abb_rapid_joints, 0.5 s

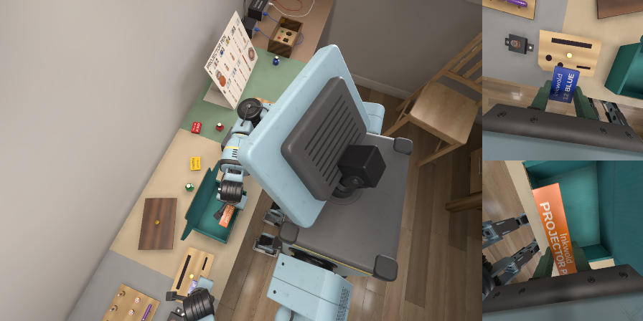R joints 85 4 -93 107 73 -91 14, 296 62 134, 0 0 -100, 100 -1 0, 34. L joints 65 96 -69 139 74 -72 47, 279 396 172, 13 0 -99, 0 -100 0, 42. Torso joints 500. Base. Camera 216 239 1098, 11 -36 -93, -93 -37 3
T_ROB_R: MoveAbsJ [85.3,3.8,-93.0,107.0,73.0,-90.9,13.9], vmax, fine, tool0;
T_ROB_R: g_MoveTo 33.7;
T_ROB_L: MoveAbsJ [64.8,95.8,-69.4,139.2,73.9,-71.6,46.7], vmax, fine, tool0;
T_ROB_L: g_MoveTo 42.0;
Set_torso [500.1];
Set_base [0.0,0.0,0.0];

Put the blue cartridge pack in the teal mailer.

T_ROB_R: MoveAbsJ [84.9,0.3,-92.9,102.9,72.5,-90.5,13.2], vmax, fine, tool0;
T_ROB_R: g_MoveTo 20.1;
T_ROB_L: MoveAbsJ [64.8,95.8,-69.4,139.2,74.0,-71.5,46.6], vmax, fine, tool0;
T_ROB_L: g_MoveTo 28.5;
